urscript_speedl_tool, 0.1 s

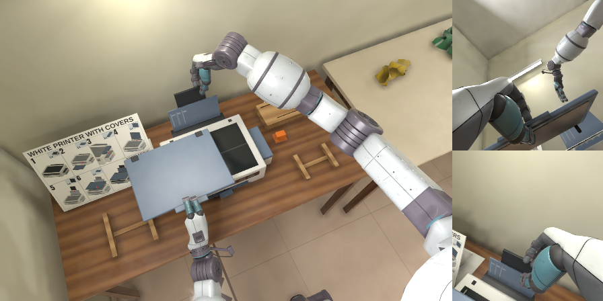R -109 922 741, -20 95 -22, -44 12 89, 25, tips 22 35 153, 30 80 155, 6 80 155. L -139 1037 355, -32 18 93, 7 98 -17, 6, tips 14 -20 156, 30 -46 130, 7 -47 129. Base. Camera 1251, -1 89 46, 100 1 0

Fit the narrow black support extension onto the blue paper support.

speedl(in_tool([-0.121, -0.198, -0.028, -0.21, -0.06, -0.28]), a=5) # right
rq_move(202) # right
set_thumb([0.000, 0.000, 0.000]) # right
set_index([0.000, 0.000, 0.000]) # right
set_middle([0.000, 0.000, 0.000]) # right
speedl(in_tool([0.149, -0.006, 0.061, -0.08, 0.05, 0.00]), a=5) # left
rq_move(255) # left
set_thumb([0.000, 0.000, 0.000]) # left
set_index([0.000, 0.000, 0.000]) # left
set_middle([0.000, 0.000, 0.000]) # left
set_base([0.000, 0.000, 0.00])
